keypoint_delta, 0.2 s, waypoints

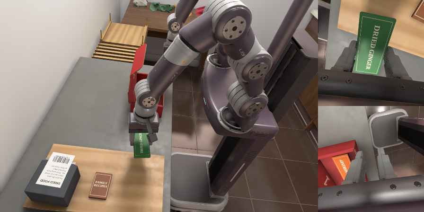R 143 616 897, 13 99 0, 99 -13 -6, 28. L 10 632 450, -2 100 -1, -99 -2 -12, 55. Base. Camera 1636, 8 71 70, 99 -11 0

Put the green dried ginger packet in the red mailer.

R501500500499500500499500500 L513501552503499504494500499 B500500500
